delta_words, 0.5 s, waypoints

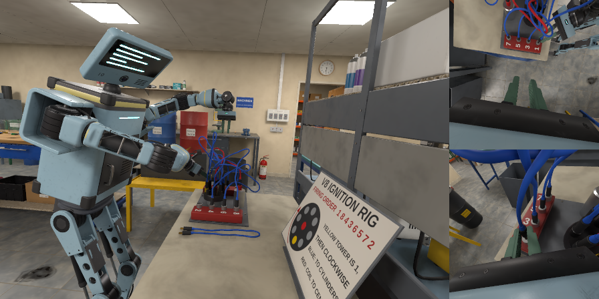R -77 346 1169, 70 57 43, 52 0 -85, 13. L 11 104 1336, -3 96 -26, -99 1 14, 21. Base. Camera 455, 1 16 99, 100 -5 0

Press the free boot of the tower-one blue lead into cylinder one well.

R down 12 away 2 tipaway 0 close 13 L down 1 away 1 B500500500
